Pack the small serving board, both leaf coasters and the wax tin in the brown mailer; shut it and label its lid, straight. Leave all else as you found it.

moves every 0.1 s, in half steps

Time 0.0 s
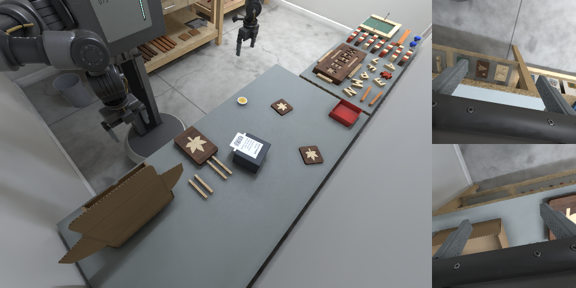C557 R429645351500600500570500571110e373561335 L544659502500600500570500571110e529557552

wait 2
L500498503
L501498504500502500500
L501496507
L499496511497504500500
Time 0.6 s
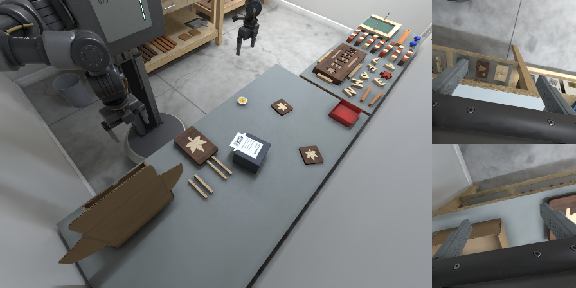C557 R429645351500600500570500571110e373561335 L544658503500600500571500571110e528557553

L499496514497504500500e490498519
L499496517497504500500e488494520
L500494518497506500500
L498494520497508500500
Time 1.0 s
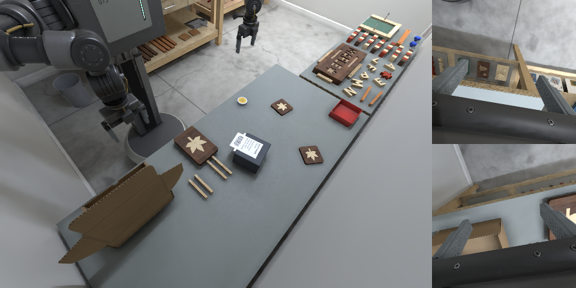C557 R429645351500600500570500571110e373561335 L544657506500600498573502568110e526557558

L497494521497508500500e486504527
L492496522496510501500e483504530
L491498521494512502500e483508533
L488500520494514502500e483514535
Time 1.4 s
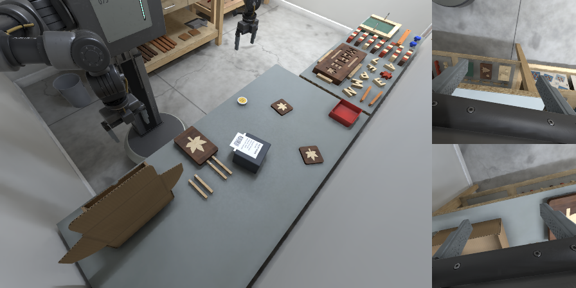C557 R429645351500600500570500571110e373561335 L543657510499600495577504563110e523559565

L486502517493514504500e483516535
L483504514491516502500e481518534
L482506510490518503500e483526535
L478508505488520505500e483532535
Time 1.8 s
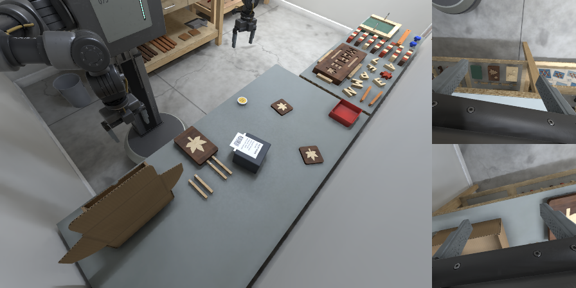C557 R429645351500600500570500571110e373561335 L540657513496599488585510552110e519563572

L476510499487524503500e484534531
L472514492487526503500e487540532
L470514486484528503500e489546525
L469514479484530503500e492548522
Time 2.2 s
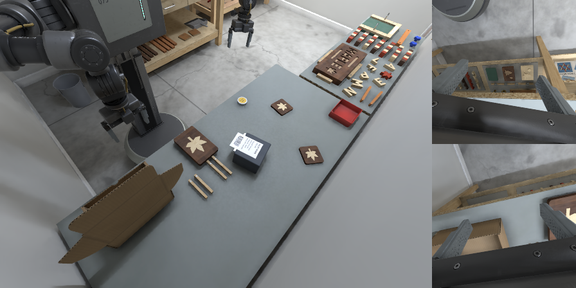C557 R429645351500600500570500571110e373561335 L535660512491597479592516535110e516571579

L467514470481534503500e496550517
L465514464481536503500e501552510
L464512457480540501500e506552500
L462510451480542498500e510552494
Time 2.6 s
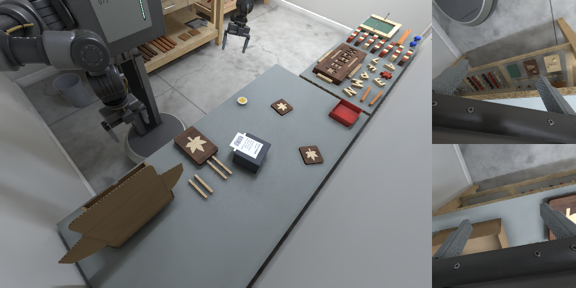C557 R429645351500600500570500571110e373561335 L527663505483594470598520508110e516582581

L462506446479544497500
L461502441478548495500
L463498440478550495500e520544478
L461496438478552492500e524536469
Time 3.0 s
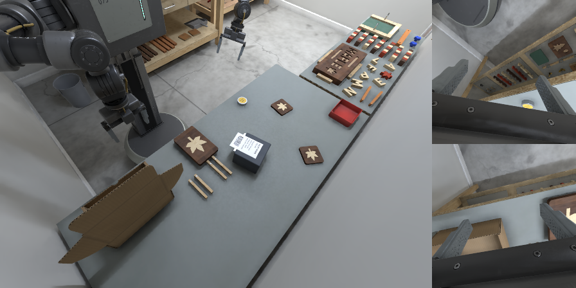C557 R429645351500600500570500571110e373561335 L519664494474589463595516472110e519592577

L464490439479552491500e529524463
L463488440480554488500e531524456
L467484445481554487500e533516452
L466482450481556487500e533508449
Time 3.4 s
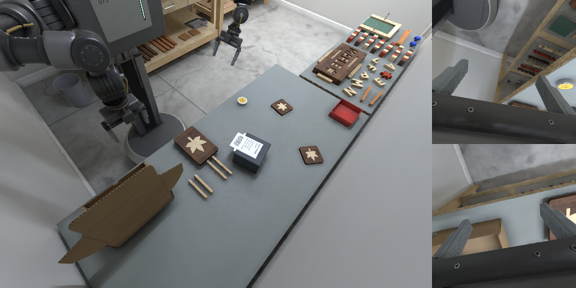C557 R429645351500600500570500571110e373561335 L512661482466586462577503437110e526596568

L471478453482556484500e531494450
L472478458485556482500e530484449
L478476464486554480500e532480445
L480476470489554481500e527472446
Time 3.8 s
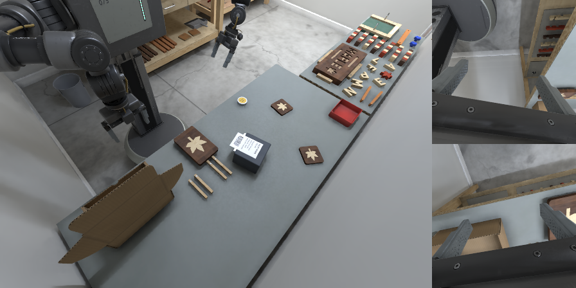C557 R429645351500600500570500571110e373561335 L506657473463587467546486412110e532594557

L485476476490552479500e524464448
L490476482492550478500e523460452
L495474488493550480500e515452456
L499476493496548480500e512448456
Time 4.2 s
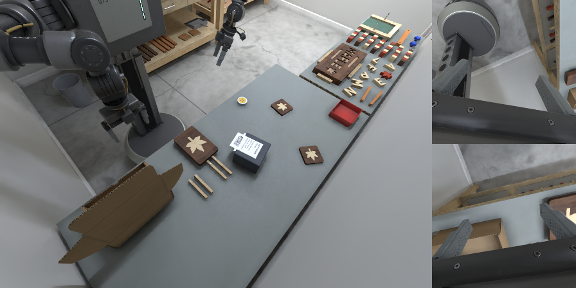C557 R429645351500600500570500571110e373561335 L504652469465590475508476403110e536586547

L503474495498544478500e509446458
L507474499499542477500e506444464
L509476505500540479500e501442470
L512474508502536480500e497442474
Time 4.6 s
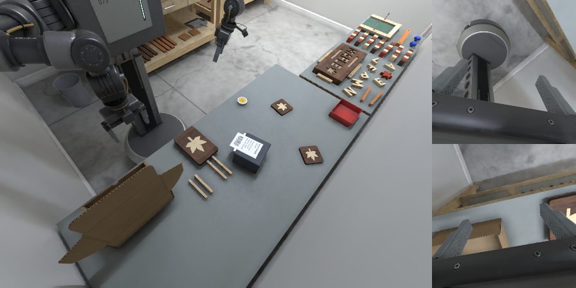C557 R429645351500600500570500571110e373561335 L505647469473595484474476406110e537574540

L515474508502534480500e494442477
L517476511505532481500e492442478
L519476513506528482500e490444482
L519476513504524483500e487450485
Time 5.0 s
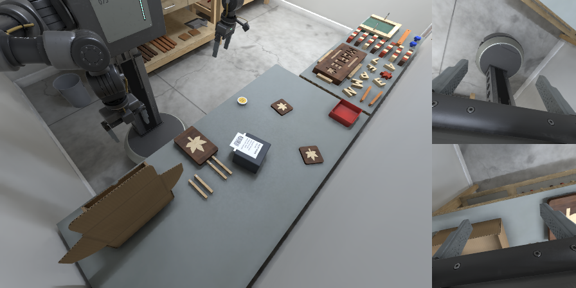C557 R429645351500600500570500571110e373561335 L508642471482598490453483414110e536563536

L517476514504522483500e487452490
L517478514506520485500e487454490
L516478513505518488500e485458492
L515480511505516491500e486462496
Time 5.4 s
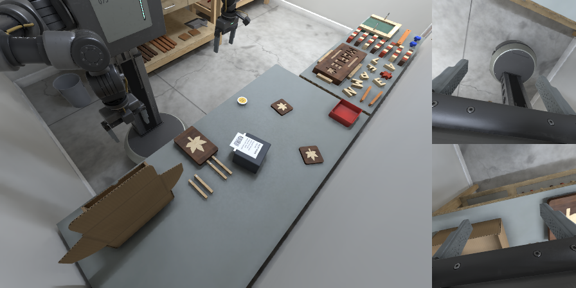C557 R429645351500600500570500571110e373561335 L512637474493600496437492423110e533553534

L513484513505512491500e489470496
L510486512505510491500e491476495
L508488509505508493500e492480496
L508490506502506496500e492484499
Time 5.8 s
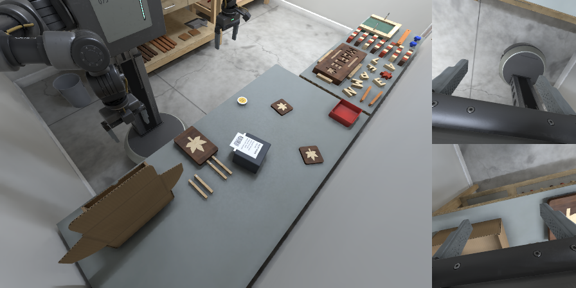C557 R429645351500600500570500571110e373561335 L515634476499600499431499428110e531548533

L505494503500504497500
hold
L501500502502500499500
hold
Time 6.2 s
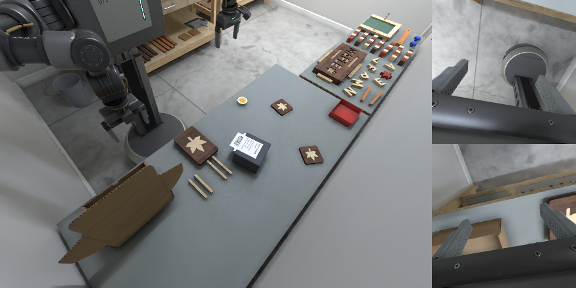C557 R429645351500600500570500571110e373561335 L516633476500600500430500429110e530547533

hold
hold
L518498459495500497494
L538498418491500492486
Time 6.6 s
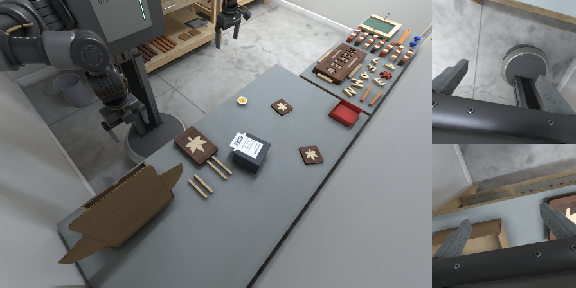C557 R429645351500600500570500571110e373561335 L517633474501600499430500429110e530546531

L549500396491500489500
L551500392490500488492e501492423
L552500394488500489500e498494426
L549500399488500489493e498498429
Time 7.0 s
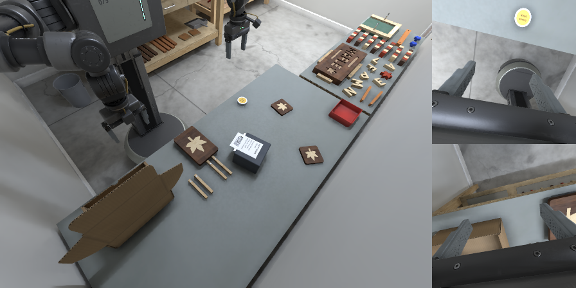C557 R429645351500600500570500571110e373561335 L526633455507599493430500429089e531545515

L545510410488500489500
L538526421488500489500
L528546443
L516562466
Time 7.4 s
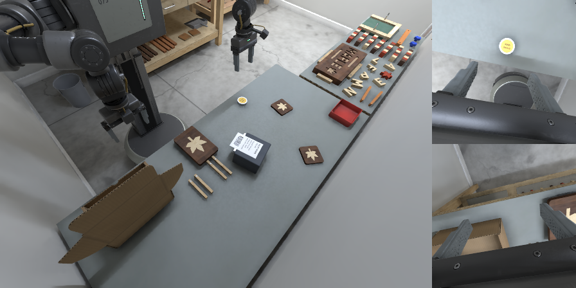C557 R429645351500600500570500571110e373561335 L535638436514598486430500429082e532549503

L509576482
L505586491
L505588493
L504588492e516568479
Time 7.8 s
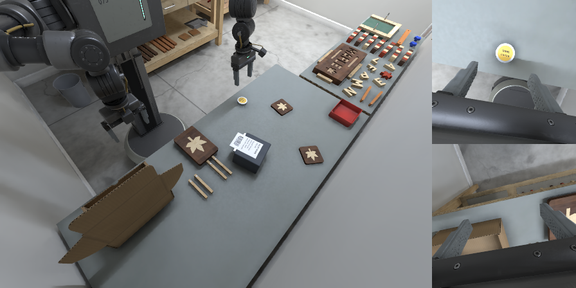C557 R429645351500600500570500571110e373561335 L536653433514598486430500429082e535560497

L504588492e516570484
L502582493
L502552496
hold
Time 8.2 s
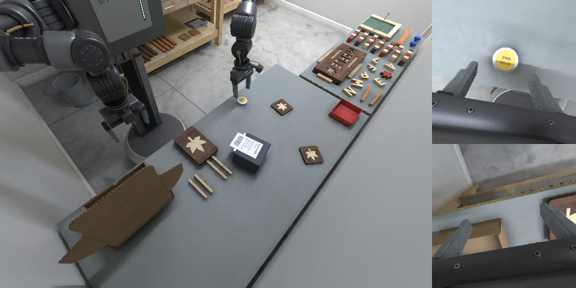C557 R429645351500600500570500571110e373561335 L537671432514598486430500429082e537572494

L498500501
L498498501
hold
L503510495
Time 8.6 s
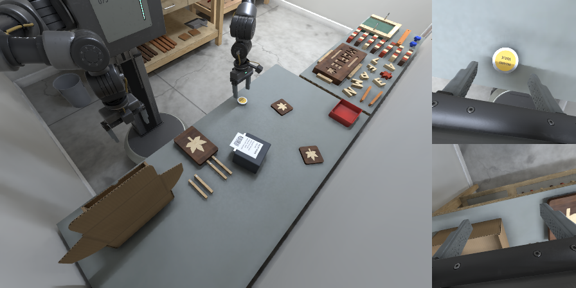C557 R429645351500600500570500571110e373561335 L537671432514598485430500429082e537572494

L508530488
L510542484
L507542486
L504534492
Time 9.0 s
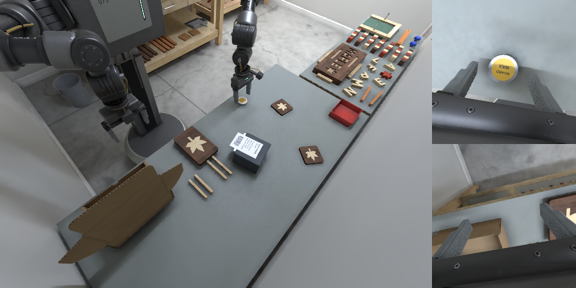C557 R429645351500600500570500571110e373561335 L538677429514598485430500429082e537577490

L503530497
L500522500
hold
L500502500
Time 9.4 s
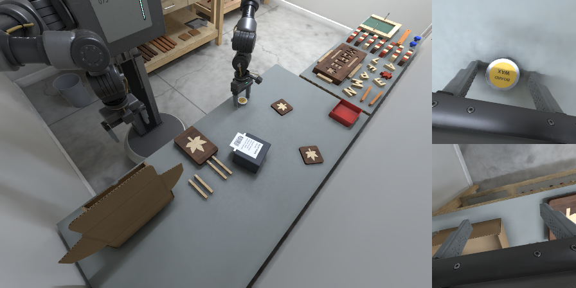C557 R429645351500600500570500571110e373561335 L539682428514598485430500429082e537581489

hold
L500500500500500500460
L500500500500500500460
L500500500500500500460
L498500501500500500460
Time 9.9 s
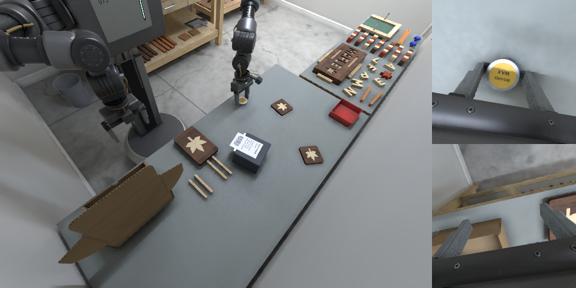C557 R429645351500600500570500571110e373561335 L539683428514598485430500429056e537581489

L498500501500500500460
L500500500500500500490
L501500502500500500490
L500500500500500500490
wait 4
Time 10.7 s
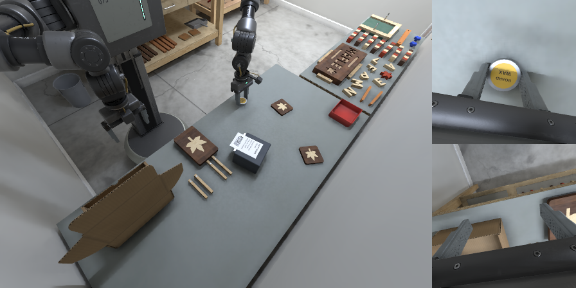C557 R429645351500600500570500571110e373561335 L539683428515598485430500429050e537581489

L499466498
L493434495
L480412480e488438489
L463416466
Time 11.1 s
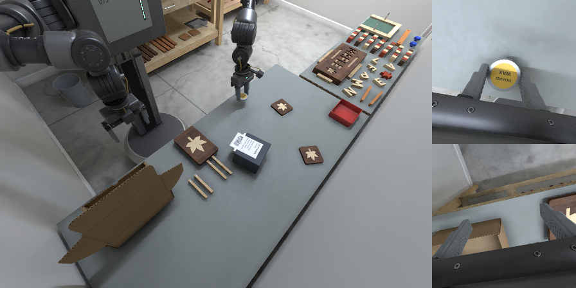C557 R429645351500600500570500571110e373561335 L538674428514598485430500429050e536574490

L444440445
L429472431
L422492422
L418498418
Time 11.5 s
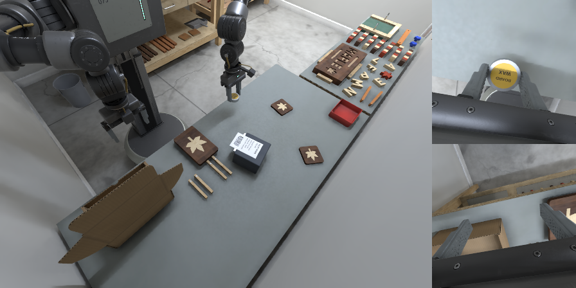C557 R429645351500600500570500571110e373561335 L524664414515598485430500429050e530568476

L415500417e446502404
L415500417e440498410
L415498417
L414498416
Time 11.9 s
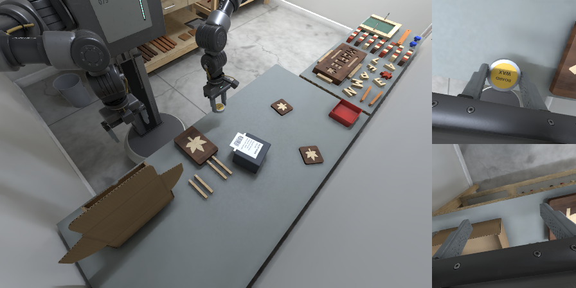C557 R429645351500600500570500571110e373561335 L506664397514598486430500429050e518569457

L414500416
L415500417
L416502419
L420504423
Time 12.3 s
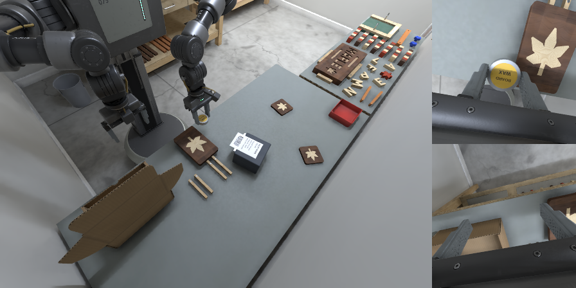C557 R429645351500600500570500571110e373561335 L490664382514598486430500429050e501572441

L429518431
L441534442
L462542464
L482538481
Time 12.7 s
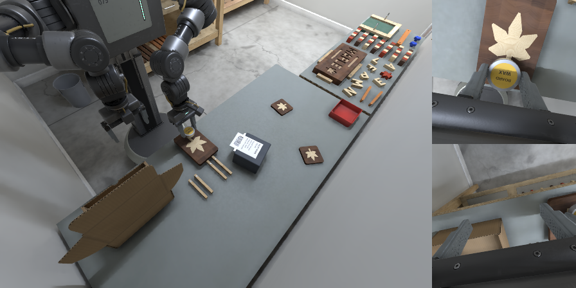C557 R429645351500600500570500571110e373561335 L476669368514598486430500429050e486579431

L495532494
L500526500
hold
L500504500
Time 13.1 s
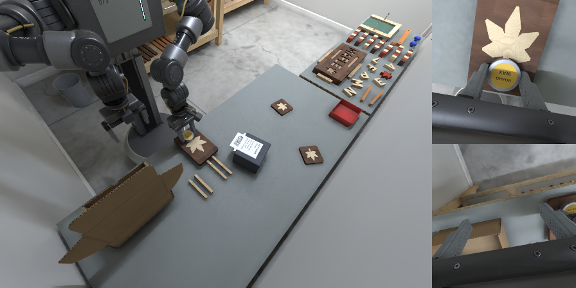C557 R429645351500600500570500571110e373561335 L475675367514598485430500429050e484583430

hold
hold
hold
L501500502500500500513
hold
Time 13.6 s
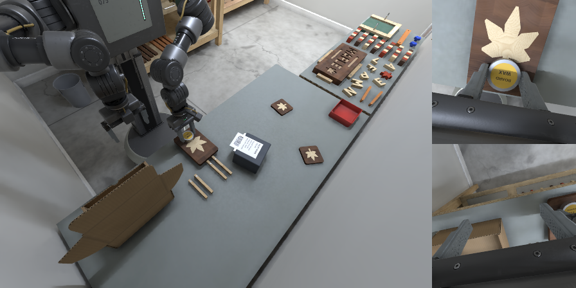C557 R429645351500600500570500571110e373561335 L475675367514598485430500429050e484583430

hold
L498500501
L498486501
L500460500
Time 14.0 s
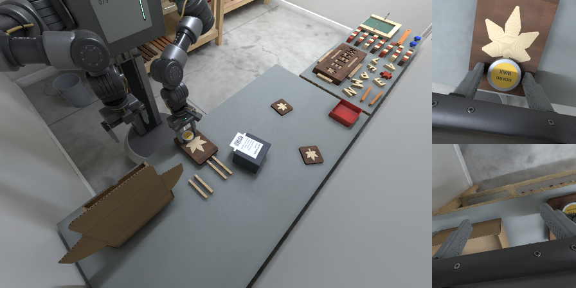C557 R429645351500600500570500571110e373561335 L475674367515598485430500429063e484582430

L509432505e509442511
L523410512e518426519
L542416522500500500504e539436530
L561442532499502498500
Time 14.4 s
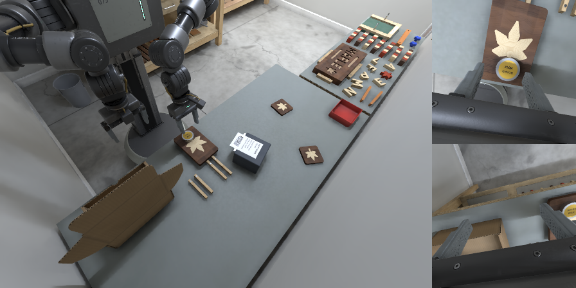C557 R429645351500600500570500571110e373561335 L479658369515598485430500429064e489570434

L580472543497502497508
L596490550497502497500
L602498553497504497505
L600500554496504495500
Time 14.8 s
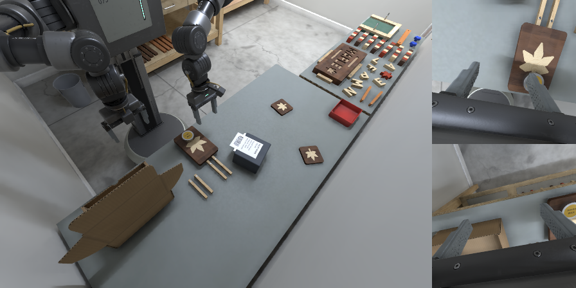C557 R429645351500600500570500571110e373561335 L498655379517597483428500430077e504566445

L600500554495502497504
L600500554495502497500
L602498553496504495505e556490570
L602498553496504495500
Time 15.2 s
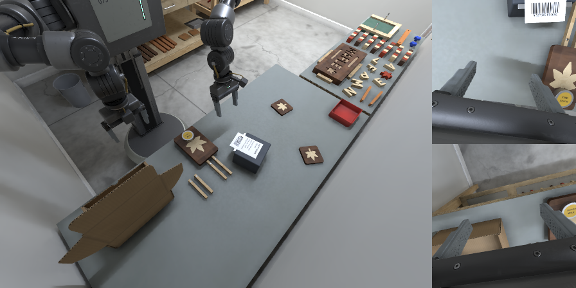C557 R429645351500600500570500571110e373561335 L519655390519596479427499432086e518565459

L601498551496502495505
L602500553495502497500
L600500554496502495504
L603500554496502495500
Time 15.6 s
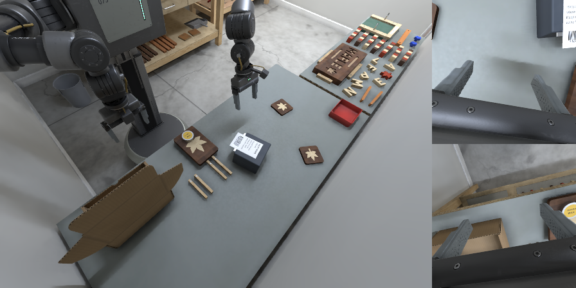C557 R429645351500600500570500571110e373561335 L540655400521595475425499433095e528565474

L602498553496504495505
L602500553495504497500e527504563
L600500554495502497505
L600498554496502495500
